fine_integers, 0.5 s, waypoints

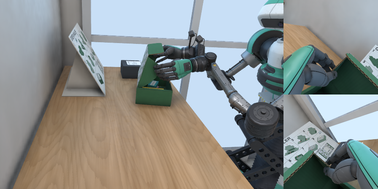R 655 -78 166, 85 41 -33, 46 -88 11, 0, tips 18 39 124, 21 55 127, 4 51 124, -13 58 121, -28 49 109. L 634 131 167, 91 -27 -32, -32 -94 -10, 0, tips 17 -43 124, 21 -59 126, 4 -56 125, -12 -53 121, -27 -53 110. Base. Camera 651 1064 454, 4 -91 -41, -99 -8 8
65520,-7757,16623,-23257,-6726,-16899,0,1764,3851,12368,2069,5458,12682,390,5140,12380,-1256,5822,12072,-2804,4905,10930,63415,13067,16731,24171,-4929,17654,30,1720,-4253,12402,2119,-5926,12627,428,-5641,12501,-1182,-5346,12113,-2723,-5298,10956,0,0,0

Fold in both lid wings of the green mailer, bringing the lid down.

63325,-7757,12931,-20757,-7154,-20401,0,1568,5147,11868,2025,4063,12137,397,5070,12341,-1254,5806,12065,-2795,4902,10931,61132,12613,13400,21722,-5629,21273,25,1442,-5661,11802,2020,-4553,12166,436,-5473,12436,-1183,-5377,12111,-2712,-5342,10955,-7,-2,-2
